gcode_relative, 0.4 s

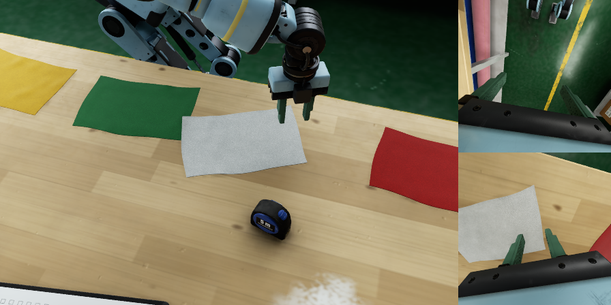R 453 -496 64, 0 -1 -100, 90 43 0, 42. L 431 -31 238, 0 0 -100, 0 100 0, 110. Camera 542 -1205 802, -20 60 -77, 96 30 -2

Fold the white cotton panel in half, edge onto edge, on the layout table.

T1 G91 G1 X0.6 Y2.1 Z-30.2 A0.0 B0.0 C-0.5 S42.4
